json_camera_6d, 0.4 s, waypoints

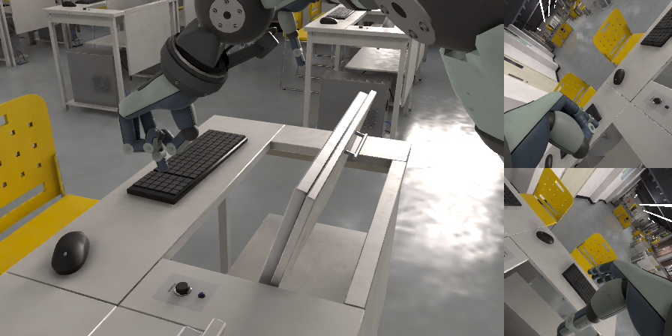R 34 -184 835, 1 90 44, -93 -16 33, 81, tips 13 -10 103, 18 89 104, 3 90 105, -11 90 102. L -99 -5 552, 1 90 44, 93 16 -33, 0, tips 18 -37 68, 14 -40 105, 5 -37 63, -9 -34 56. Camera 1293, 0 -90 -44
{"right": {"position": [0.034, -0.184, 0.835], "rotation": [-0.370, 0.413, -0.832, -0.929, -0.158, 0.335], "gripper": 0.081, "thumb": [0.013, -0.010, 0.103], "index": [0.018, 0.089, 0.104], "middle": [0.003, 0.090, 0.105], "ring": [-0.011, 0.090, 0.102]}, "left": {"position": [-0.099, -0.005, 0.552], "rotation": [0.370, -0.411, 0.833, 0.929, 0.157, -0.335], "gripper": 0.000, "thumb": [0.018, -0.037, 0.068], "index": [0.014, -0.040, 0.105], "middle": [0.005, -0.037, 0.063], "ring": [-0.009, -0.034, 0.056]}}

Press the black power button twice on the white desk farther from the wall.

{"right": {"position": [0.034, -0.184, 0.835], "rotation": [-0.370, 0.413, -0.832, -0.929, -0.159, 0.334], "gripper": 0.081, "thumb": [0.013, -0.010, 0.103], "index": [0.018, 0.089, 0.104], "middle": [0.003, 0.090, 0.105], "ring": [-0.011, 0.090, 0.102]}, "left": {"position": [-0.107, 0.069, 0.682], "rotation": [0.370, -0.412, 0.833, 0.929, 0.160, -0.333], "gripper": 0.000, "thumb": [0.018, -0.038, 0.068], "index": [0.014, -0.040, 0.105], "middle": [0.005, -0.037, 0.063], "ring": [-0.009, -0.034, 0.055]}}
